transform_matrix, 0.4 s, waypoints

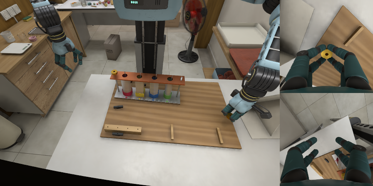R 336 -327 194, -1 0 -100, -91 41 1, 45, tips 19 -31 131, 19 31 131, -19 30 131, -19 -30 131. L 442 415 66, 0 0 -100, 61 -79 0, 2, tips 19 10 130, 19 -8 129, -19 -8 130, -19 11 130. Base. Camera 816 97 608, -63 -14 -76, -16 99 -4
right matrix: -0.405 -0.914 -0.009 0.336 -0.914 0.405 -0.005 -0.327 0.008 0.007 -1.000 0.194; gripper: 0.045; thumb: 0.019 -0.031 0.131; index: 0.019 0.031 0.131; middle: -0.019 0.030 0.131; ring: -0.019 -0.030 0.131
left matrix: 0.793 0.609 -0.003 0.442 0.609 -0.793 -0.001 0.415 -0.003 -0.001 -1.000 0.066; gripper: 0.002; thumb: 0.019 0.010 0.130; index: 0.019 -0.008 0.129; middle: -0.019 -0.008 0.130; ring: -0.019 0.011 0.130
base: 0.000 0.000 0.000

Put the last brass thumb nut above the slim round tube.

right matrix: -0.409 -0.913 0.006 0.336 -0.913 0.409 -0.001 -0.328 -0.002 -0.006 -1.000 0.194; gripper: 0.046; index: 0.019 0.030 0.131; middle: -0.019 0.031 0.131; ring: -0.019 -0.031 0.131
left matrix: 0.356 0.934 -0.002 0.416 0.934 -0.356 0.000 0.363 0.000 -0.002 -1.000 0.100; gripper: 0.000; thumb: 0.019 0.008 0.129; index: 0.019 -0.005 0.128; middle: -0.019 -0.004 0.128; ring: -0.019 0.006 0.128
